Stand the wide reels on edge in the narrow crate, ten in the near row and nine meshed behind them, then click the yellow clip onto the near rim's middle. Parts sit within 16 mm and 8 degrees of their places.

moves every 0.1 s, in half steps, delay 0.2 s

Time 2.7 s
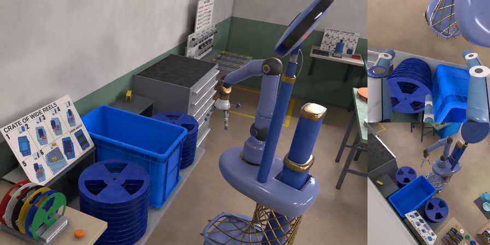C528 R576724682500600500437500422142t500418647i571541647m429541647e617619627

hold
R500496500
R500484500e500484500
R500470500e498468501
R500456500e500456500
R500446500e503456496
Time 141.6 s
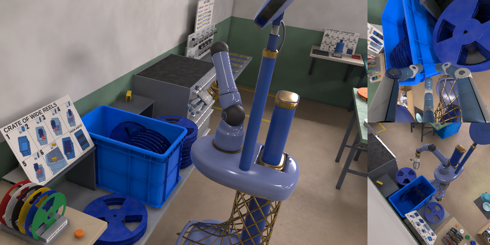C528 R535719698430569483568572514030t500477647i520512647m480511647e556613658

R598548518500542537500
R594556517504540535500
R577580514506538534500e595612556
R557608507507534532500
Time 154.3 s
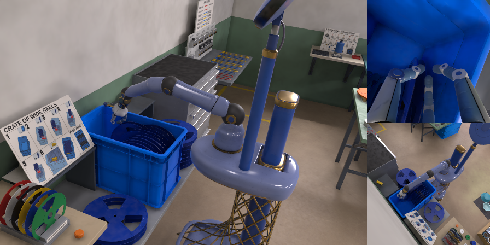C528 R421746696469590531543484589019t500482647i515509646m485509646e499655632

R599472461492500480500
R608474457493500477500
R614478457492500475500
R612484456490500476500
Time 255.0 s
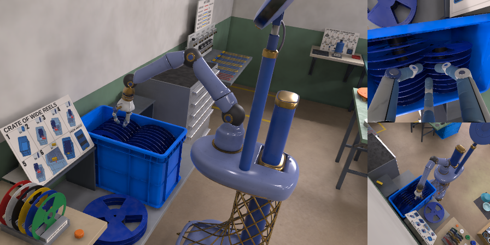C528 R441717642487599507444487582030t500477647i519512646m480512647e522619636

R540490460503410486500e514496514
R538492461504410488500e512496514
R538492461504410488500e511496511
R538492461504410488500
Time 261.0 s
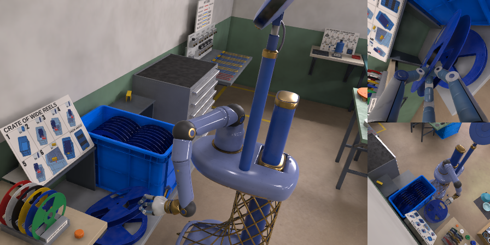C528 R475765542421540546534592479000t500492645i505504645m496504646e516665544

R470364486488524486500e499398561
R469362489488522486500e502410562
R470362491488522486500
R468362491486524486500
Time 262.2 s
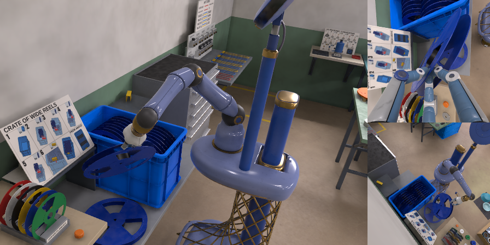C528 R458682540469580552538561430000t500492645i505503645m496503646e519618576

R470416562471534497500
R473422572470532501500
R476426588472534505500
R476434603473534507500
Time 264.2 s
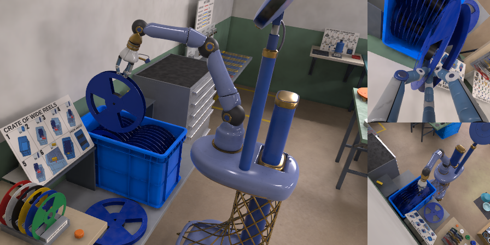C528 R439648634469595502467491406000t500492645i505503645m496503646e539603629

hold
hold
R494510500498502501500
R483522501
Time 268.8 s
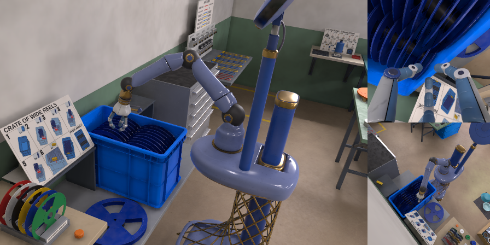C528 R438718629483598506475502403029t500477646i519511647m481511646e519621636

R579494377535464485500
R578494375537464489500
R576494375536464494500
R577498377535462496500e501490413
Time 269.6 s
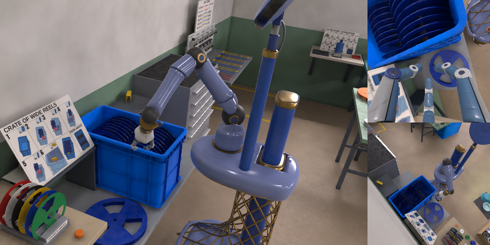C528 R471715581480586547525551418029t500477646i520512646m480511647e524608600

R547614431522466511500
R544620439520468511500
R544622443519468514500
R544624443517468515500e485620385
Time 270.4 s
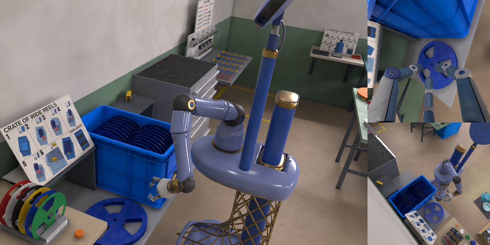C528 R489760552442562553544578456030t500477646i520512646m480511647e514644555

R533632460511472517500
R526638474509474518500
R517642489509478516500e566664481
R507638497509480516500e567662505
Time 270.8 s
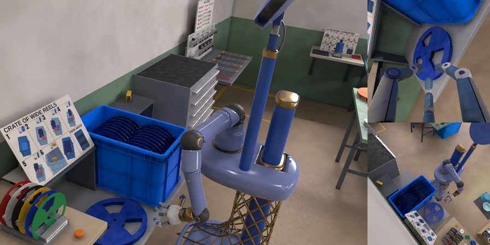C528 R496786542425548545540588474030t500477646i520512646m480511647e525675536

R489616509507482512500e554636521
R472588516504486509500
R458554519502490506500
R457526518501494502500
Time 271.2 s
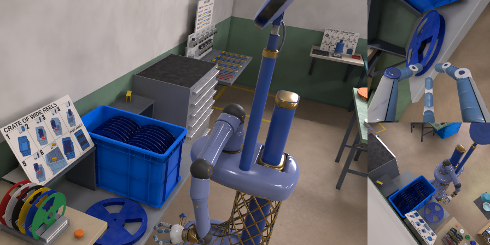C528 R496812541414536537533593485030t500477646i520512646m480511647e539708535

R472508510
R489502505
hold
hold
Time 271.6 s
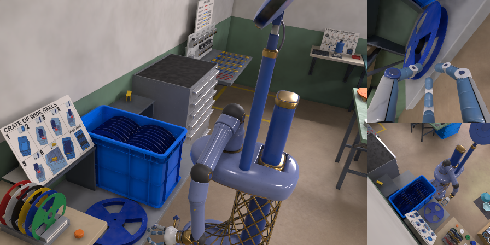C528 R489817544413534535531594487030t500477646i520512646m480511647e540716539

R487498505t500502500i498499500m502499500
R474498511t500505500i496497500m504498500
R465498515
R463500515t500505500i496497500m504497500
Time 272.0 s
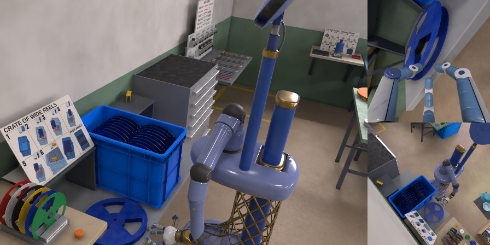C528 R488817544413534535532594487028t500478646i519511646m481511647e539716539

R470500512t500505500i496498500m504497500
R478498509t500505500i496498500m504497500
R485498506t500505500i496498500m505498500
R489500505t500505500i496498500m505498500
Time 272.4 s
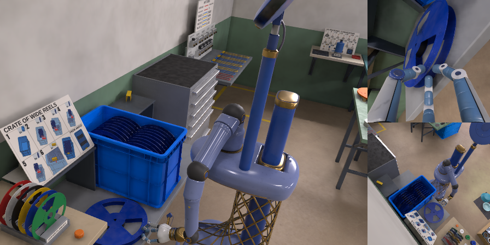C528 R481817547413534535532594487016t500484646i514508647m486508647e536716541

R494500502t500505500i495498500m505498500
Rt500505500i495497500m505497500
Rt500499500i495497500m505497500
Ri495496499m505496499
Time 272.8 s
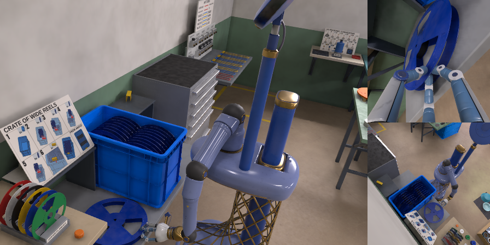C528 R479817548413534535532594487006t500489647i510506647m491506647e535715542

R500496500t500510495i489493493m511493493
R500480500t500525486i473484477m527484477
R501460497t500535474i462478458m538478457
R500438496t500536471i461477453m539476452e475436480
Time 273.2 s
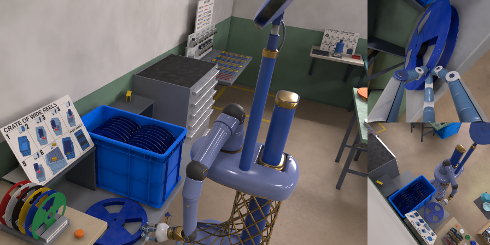C528 R479816548413534535532594487001t500490646i506504647m494504647e535715542

R501418493499502498500e469416478
R498392490498506496500i462476454m538476453e467388477
R494372485498510494500m538476454e467364483
R490364480496514491500e463354500
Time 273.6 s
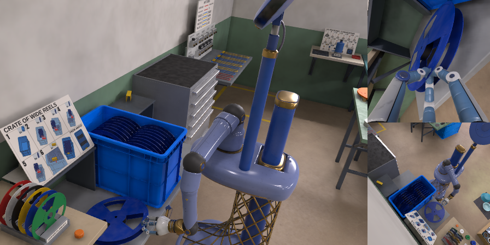C528 R479805547413535534533594487000t500493645i505505646m496505646e530702538

R485364480495518489500e464358517
R481366480495522487500
R478364479494524485500
R476362479492522486500
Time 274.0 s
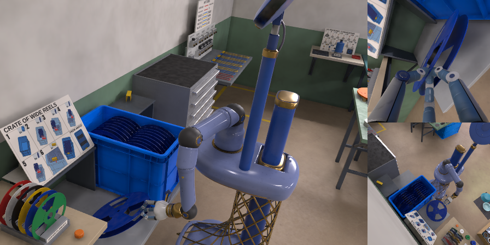C528 R477775543420543541538590479000t500493646i505505646m496505646e523673537

R475362480491522489500
R473364483491524489500
R472364485491524489500
R471362488490522487500
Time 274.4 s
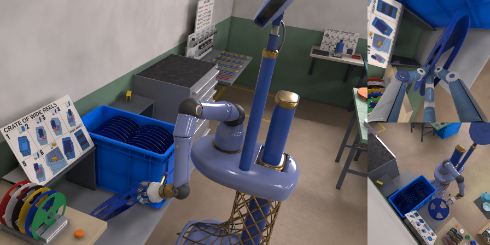C528 R473747540433555549544584467000t500493646i505505646m496505646e520644547

R472362490490522487500e508430557
R473362492489524489500e509442553
R472364494489524489500
R471364497486524488500
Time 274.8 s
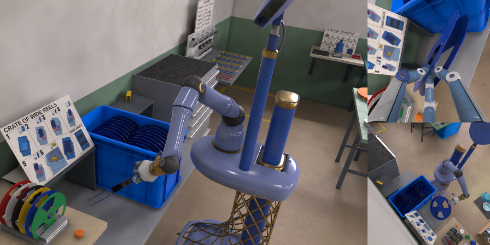C528 R468719537447565554546576453000t500493646i505504646m496505646e522626560

R468364502485524489500
R465368515483528490500
R459374528478532489500
R456388540475534491500
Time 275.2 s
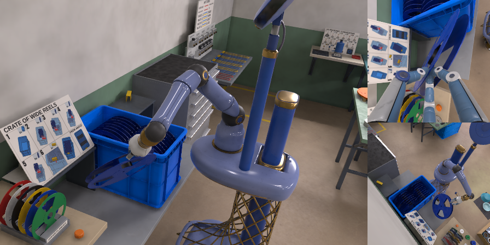C528 R463691538463576554542565437000t500493646i505504646m496505646e524617569

R457402553474534494500
R460410560471534497500
R465414567470534500500
R469420578470534501500i462477455
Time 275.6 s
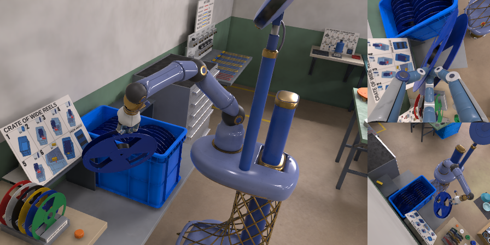C528 R456672545479586546530551419000t500493646i505504645m496505646e523614576

R471428588471534503500
R472438605473532507500
R474450619474530511500
R476458629477528512500
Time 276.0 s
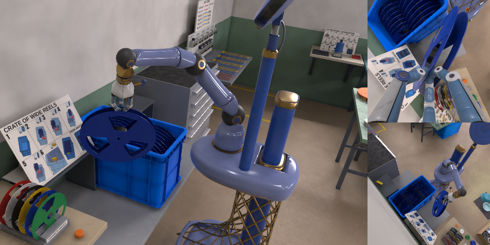C528 R448654563489596527505528404000t500493645i505504645m496504646e522611587

R479464632478526514500
R483472631480524515500
R488476633483522516500
R493484635485518515500
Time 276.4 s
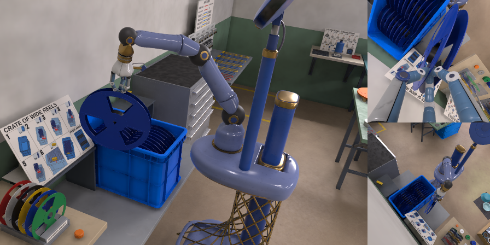C528 R443646589484598513484510402000t500493645i505504645m496504646e528605603

R497492633488514514500
R499498624492510512500e530492551
R501502612494508511500
R502506599495508509500
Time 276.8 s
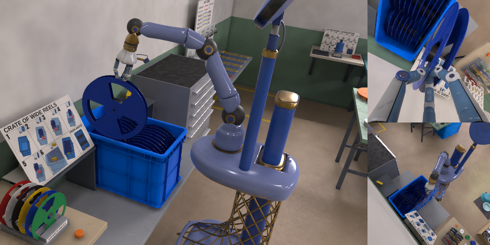C528 R441644617476597505472498404000t500493645i505504645m496504646e535601615

R502510584497506508500
R502514566497504508500
R502516553498504505500
R503514538498504505500
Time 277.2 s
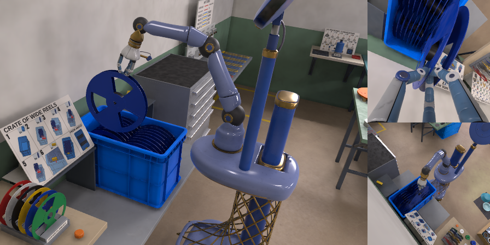C528 R441646636470595502468492406000t500493645i505504645m496504646e539601623

R500510526
R501504513
hold
hold
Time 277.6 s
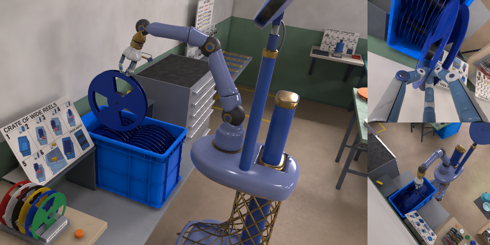C528 R441649644468595501466490406000t500493645i505504645m496504646e541601626

hold
hold
R492512501501502502500
R483526501501504502500
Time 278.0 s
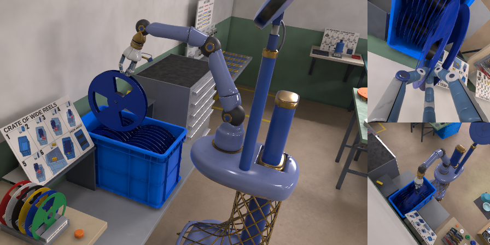C528 R441649644468595501466490406000t500493645i505504645m496504646e540601626

R473544498502504499500
R465558499502506499500
R458578502502506499500
R455594506503506501500
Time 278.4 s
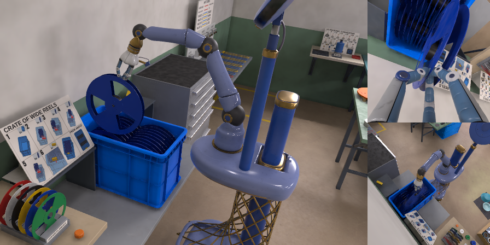C528 R437656644468595503464491407000t500493645i505504645m496504646e538602627

R459604511
R470606510
R480608508
R485610506
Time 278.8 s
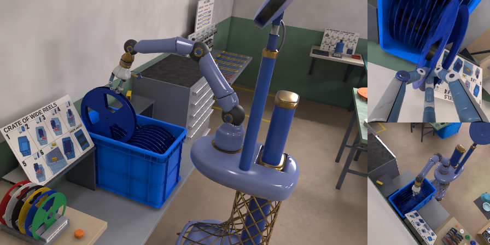C528 R428677645469595505461492408000t500493645i505504645m496504646e529609629

R489610505
R491612504
R494612502
R494612502
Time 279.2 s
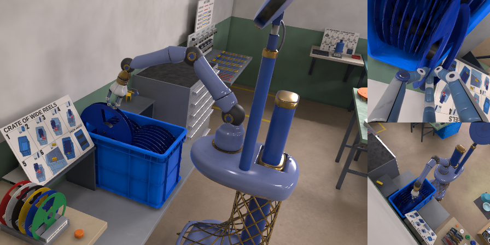C528 R425700647469595505461492408000t500493645i505504645m496504646e522616632

R497612503
R498610501503500501500
R498588496508500499500
R498564490516500496500
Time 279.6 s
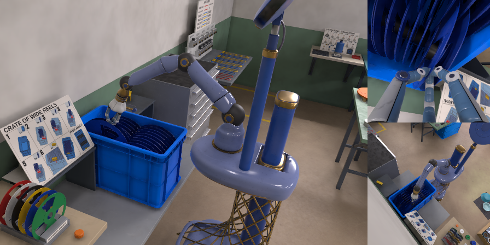C528 R424724647469595505461492408000t500493645i505504645m496504646e515625635

R496544486527500491500
R498536486531502487500
R498526490527502491500
R498520496517500495500
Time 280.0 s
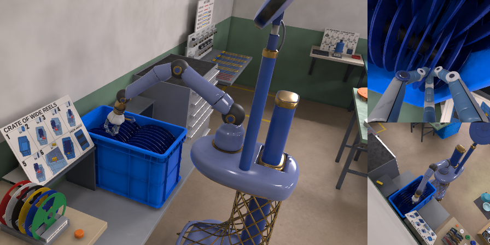C528 R423738646474595518462507408000t500493645i505504645m496504646e508632629

R500516500
R502516499
hold
R503504501
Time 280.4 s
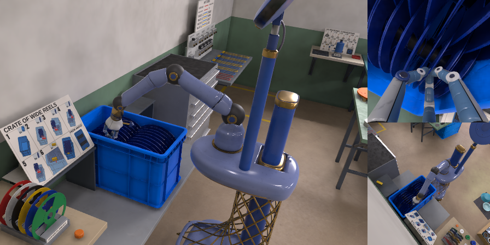C528 R423742645477594527462516409000t500493646i505505645m496505646e503636620

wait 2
R501506502t500519488i477486481m523485481
Rt500501500i499500500m501500500
Rt500499500i501500500m499500500
R501504502t500499500i501501500m499501500
R500492500t500498499i501500499m499500499
R501476502t500497499i502501499m499501499
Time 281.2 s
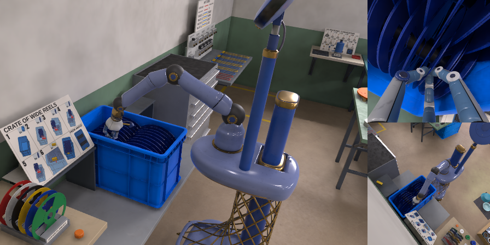C528 R423743645477593527462517409001t500491646i506506646m494506647e503636620

R500438504489500505500t500490500i509504500m492504500
R501408513476504510500t500483500i513506500m487506500
R499410546471522519500t500481501i517508501m483508501
R495436578469542526500t500482501i517509501m482509501
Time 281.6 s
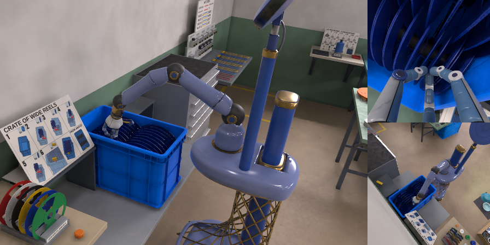C528 R423737645476594525461514409008t500487645i509507646m491507646e505633622

R491464599468556528500t500483501i517509501m482509501
R491478608470562527500t500483500i517509500m483509500
R492486612468566526500t500485500i515508500m485509500
R490488612465566525500t500491500
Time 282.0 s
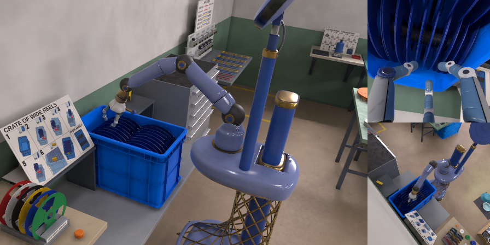C528 R421723658465593513439488422052t500464647i528517647m471517647e513627634

R493490613464564523500
R493490609464560523500
R493490587469550519500
R496492562476536514500
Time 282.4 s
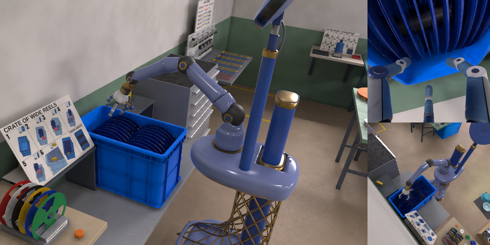C528 R419721682455589510415461464083t500450647i542524647m457525647e516633646

R499496533488518507500
R499498513497506503500
hold
hold
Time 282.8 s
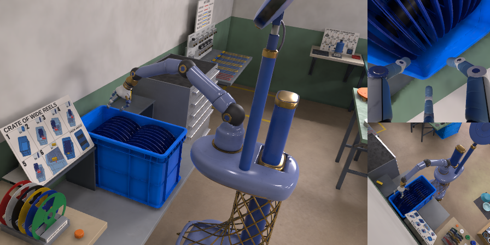C528 R418719695448585508414448496084t500450647i543525647m457525647e518639653

hold
B501495500
B504486500
B506475501
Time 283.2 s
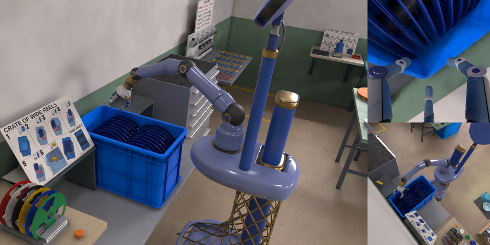C528 R418719696448585508415448496084t500450647i543525647m457525647e518639653

B508465501
B510457501
B512449501
B514442501
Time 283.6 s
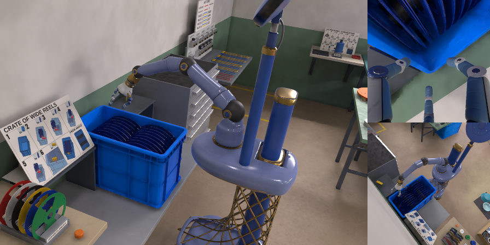C528 R420719707448585508415448496084t500450647i543525647m457525647e519639663

B515437501
R500500500 B516433502
B516432502
B516432501
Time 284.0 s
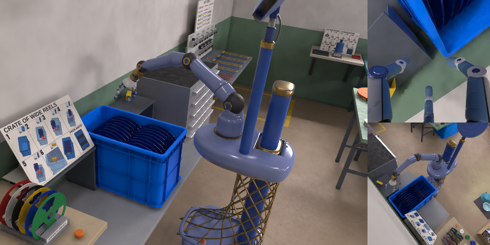C528 R423719732448585508415448496084t500450647i543525647m457525647e523639686

B515434501
B515437502
B514443501
B512450501
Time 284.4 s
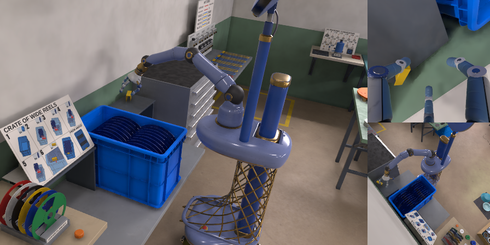C528 R427719759448585508415448495084t500450647i543525647m457525647e527639715

B510457501
B508466501
B505476500
B503487500
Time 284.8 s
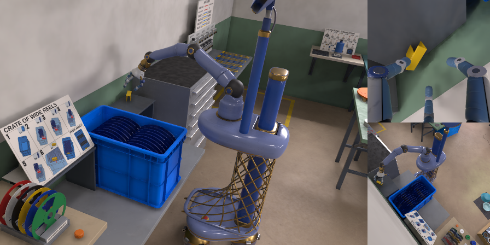C528 R430719780448585508415448495084t500450647i543525647m457525647e530639736

hold
hold
hold
hold
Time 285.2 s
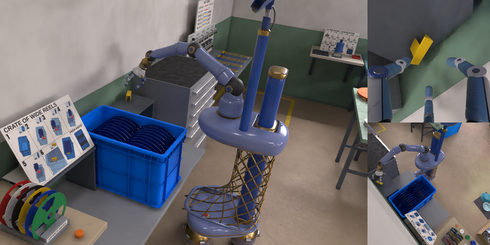C528 R430719784448585508415448495084t500450647i543525647m457525647e531639743

hold
hold
R497510499499500496500t500503500i498499500m502499500
R493524499498500490500t500505500i496498500m504497500
R486540497499498486500
